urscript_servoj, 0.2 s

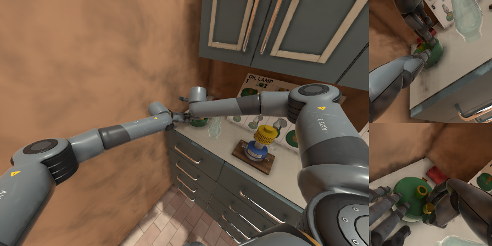R joints 81 64 -94 98 54 -77 111, 668 -281 73, 3 -3 -100, 66 -75 4, 32, tips 17 23 124, 26 71 125, 6 71 124, -13 40 67. L joints 77 23 -82 73 69 -35 19, 651 -144 27, 7 -9 -99, -58 81 -11, 29, tips 58 -103 74, 34 -144 95, 6 -153 101, -22 -144 97. Torso joints 650. Base. Head -16 41. Camera 128 -22 533, 73 -21 -66, -27 -96 0
servoj([1.4197, 1.1154, -1.6359, 1.7152, 0.9383, -1.3507, 1.9286]) # right
rq_move(171) # right
set_thumb([0.017, 0.023, 0.124]) # right
set_index([0.026, 0.071, 0.125]) # right
set_middle([0.006, 0.071, 0.124]) # right
set_ring([-0.013, 0.040, 0.067]) # right
servoj([1.3478, 0.3972, -1.4227, 1.2782, 1.2076, -0.6170, 0.3345]) # left
rq_move(178) # left
set_thumb([0.058, -0.103, 0.074]) # left
set_index([0.034, -0.144, 0.095]) # left
set_middle([0.006, -0.153, 0.101]) # left
set_ring([-0.022, -0.144, 0.097]) # left
set_torso([0.650])
set_base([0.000, 0.000, 0.0000])
set_head([-0.2773, 0.7185])

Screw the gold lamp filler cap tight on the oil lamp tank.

servoj([1.4158, 1.1089, -1.6336, 1.6986, 0.9424, -1.3433, 1.9304]) # right
rq_move(199) # right
set_thumb([0.017, 0.028, 0.123]) # right
set_index([0.025, 0.064, 0.124]) # right
set_middle([0.006, 0.066, 0.124]) # right
servoj([1.3622, 0.3610, -1.4325, 1.2193, 1.2784, -0.6674, 0.2859]) # left
rq_move(219) # left
set_thumb([0.058, -0.104, 0.074]) # left
set_index([0.033, -0.144, 0.095]) # left
set_middle([0.006, -0.134, 0.118]) # left
set_ring([-0.022, -0.145, 0.097]) # left
set_base([0.000, 0.000, 0.0001])
